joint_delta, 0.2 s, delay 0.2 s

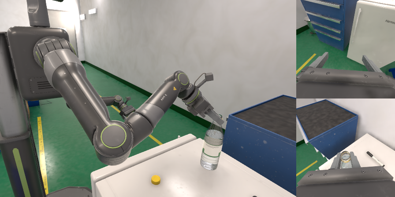R joints 14 57 110 24 -80 48, 568 -525 1062, 67 -40 -62, -51 -86 0, 29. L joints 11 3 75 58 -62 -77, 543 83 770, 40 -74 -54, -88 -47 -1, 110. Torso joints 763. Camera 54 -886 1342, 48 81 -35, 87 -50 4

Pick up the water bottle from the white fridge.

R521519562547467488496 L499501501502500500500
